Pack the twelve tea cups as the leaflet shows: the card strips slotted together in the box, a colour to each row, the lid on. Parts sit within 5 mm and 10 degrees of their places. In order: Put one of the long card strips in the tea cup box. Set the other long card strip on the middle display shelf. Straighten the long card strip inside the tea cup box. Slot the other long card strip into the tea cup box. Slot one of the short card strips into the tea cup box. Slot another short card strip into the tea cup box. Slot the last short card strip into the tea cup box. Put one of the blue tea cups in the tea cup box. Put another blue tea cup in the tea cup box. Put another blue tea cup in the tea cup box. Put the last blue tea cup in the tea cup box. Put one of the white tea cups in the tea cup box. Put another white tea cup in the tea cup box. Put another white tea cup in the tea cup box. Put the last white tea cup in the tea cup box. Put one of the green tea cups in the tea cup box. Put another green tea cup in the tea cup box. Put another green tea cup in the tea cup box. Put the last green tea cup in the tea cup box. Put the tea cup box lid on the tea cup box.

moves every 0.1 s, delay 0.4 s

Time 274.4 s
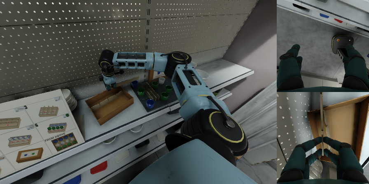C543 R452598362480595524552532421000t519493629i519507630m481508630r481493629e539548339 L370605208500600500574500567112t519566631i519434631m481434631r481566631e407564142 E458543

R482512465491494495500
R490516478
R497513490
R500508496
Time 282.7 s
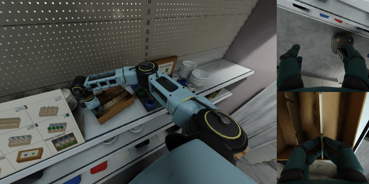C543 R437622333505600506566501425000t518492630i519507629m481507629r481492630e510555332 L370605208500600500574500567112t519566631i519434631m481434631r481566631e407564142 E458543

Rt500508496i500486493m500489495r500513494
hold
Ri500487493
hold
R501500499
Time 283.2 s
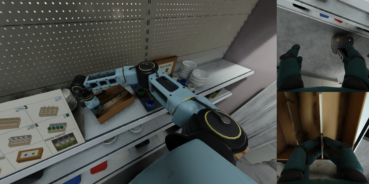C543 R437621333506600506566501425000t518492630i519506629m481507629r481492630e510555333 L370605208500600500574500567112t519566631i519434631m481434631r481566631e407564142 E458543

R501502499
R502505499
R502506500
R502505500
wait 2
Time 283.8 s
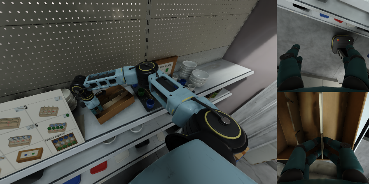C543 R437622333506600506566501425000t518492630i519506629m481507629r481493630e510555333 L370605208500600500574500567112t519566631i519434631m481434631r481566631e407564142 E458543

hold
R501500500
hold
R502499500499500501500
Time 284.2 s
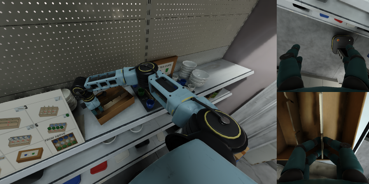C543 R437623333505600506566501425000t518492630i519506629m481507629r481493630e510556332 L370605208500600500574500567112t519566631i519434631m481434631r481566631e407564142 E458543

R503496501497500503500
R504493501495500506500
R504491502494500507500
R504491502494500507500
R503493502
hold
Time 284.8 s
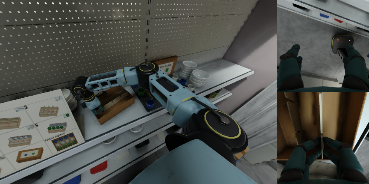C543 R437623333503600504566501424000t518492630i519506629m481507629r481493630e511556333 L370605208500600500574500567112t519566631i519434631m481434631r481566631e407564142 E458543

hold
hold
hold
hold
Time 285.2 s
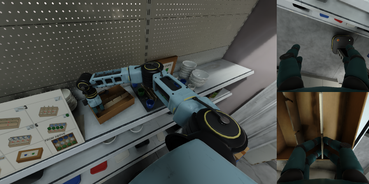C543 R438621334497600498566501424000t518492629i519506629m481507629r481492630e515556335 L370605208500600500574500567112t519566631i519434631m481434631r481566631e407564142 E458543

R502499500
R502497500
R502494500
R502492500
R502492500
hold
R501496500
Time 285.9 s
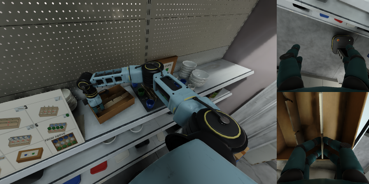C543 R438620334497600498565501424000t518492629i519506629m481507629r481492630e516556335 L370605208500600500574500567112t519566631i519434631m481434631r481566631e407564142 E458543

hold
hold
hold
R502491499
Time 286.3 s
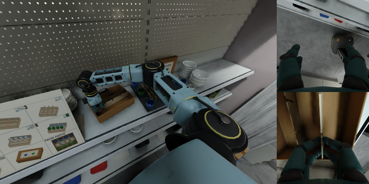C543 R438618334496600498565501424000t518492630i519506629m481507629r481492630e516555335 L370605208500600500574500567112t519566631i519434631m481434631r481566631e407564142 E458543

R502482499501501499500
R502470500
R502461500
R501456499
R501455500e499478497
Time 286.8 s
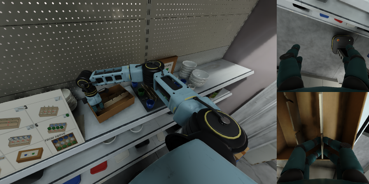C543 R438618334496600498566501424000t518492630i519506629m481507629r481492630e516555335 L370605208500600500574500567112t519566631i519434631m481434631r481566631e407564142 E458543

R502461500
R502470500
R502481499
hold
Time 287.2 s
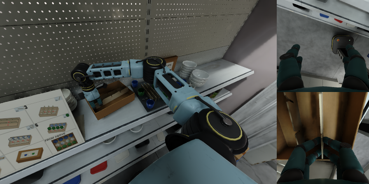C543 R438607334497600498565501424000t518492630i519506629m481507629r481492630e517550335 L370605208500600500574500567112t519566631i519434631m481434631r481566631e407564142 E458543

hold
hold
hold
R497501493500499500500
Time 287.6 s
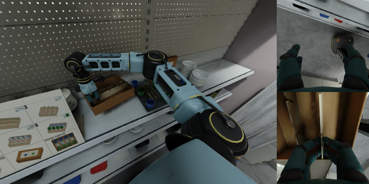C543 R438597334497600498565501424000t518492630i519506629m481507629r481492630e516545335 L370605208500600500574500567112t519566631i519434631m481434631r481566631e407564142 E458543

R493503488501497500500
R492504486501491500500
R493504487501484500500
R495503490501478500500
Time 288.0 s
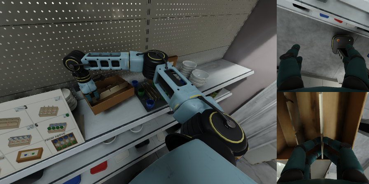C543 R438596334497600498565500424000t518492630i519506629m481507629r481492630e516545334 L370605208500600500574500567112t519566631i519434631m481434631r481566631e407564142 E458543

R496503492501475499500
R497503492501475499500
R497504492501475499500
R497505494502474500500
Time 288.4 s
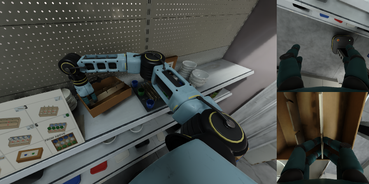C543 R435597330497600498573501431000t518492630i519506629m481507629r481492630e514545333 L370605208500600500574500567112t519566631i519434631m481434631r481566631e407564142 E458543

R497506495502473500500t501505498i499484492m499490495r499514493
R498507497502473500500t501503499i499483492m499491496r499515493
R499508498501473499500i499481491m499492496r499516492
R500509499501475499500t500501500i499480491m499494497r499517492
